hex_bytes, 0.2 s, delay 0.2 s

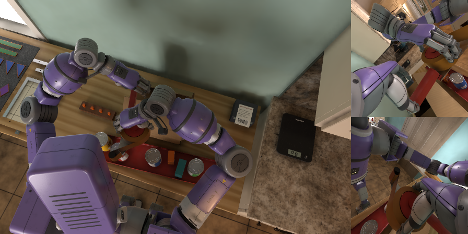R -139 800 245, 0 100 0, -100 0 -8, 96, tips 15 -12 123, 22 108 122, 5 105 126, -12 101 122. L -147 785 391, 17 98 10, -91 12 39, 66, tips 14 -6 125, 21 -87 125, 4 -87 125, -13 -89 121. Base. Camera 1219, 1 94 34, 100 -1 0

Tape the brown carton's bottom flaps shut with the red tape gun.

8008008008008008001718008008008008008008008008008008008008008008008008008004E68008008008008008008008008008008008008007F97FD
